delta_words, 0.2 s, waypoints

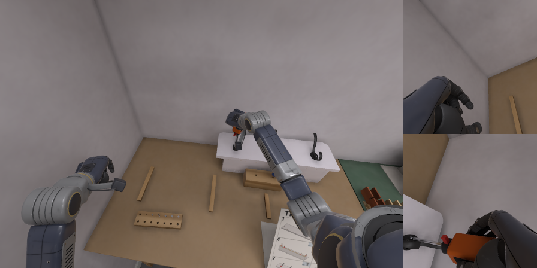R 174 554 598, 40 77 50, -80 2 61, 36, tips 15 20 124, 21 71 125, 4 71 126, -13 69 122, -28 66 109. L -293 492 293, -5 97 25, 20 26 -95, 13, tips 15 -27 124, 15 -67 126, 6 -43 74, -10 -41 66, -22 -39 60. Base. Camera 1708, 0 71 70, 100 0 0

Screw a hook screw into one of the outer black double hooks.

R down 2 away 1 close 15t500539486i499478493m500489497r500494498l500499500 L right 0 open 1t500500500i500500500m500500500r500500500l500500500 B500500500
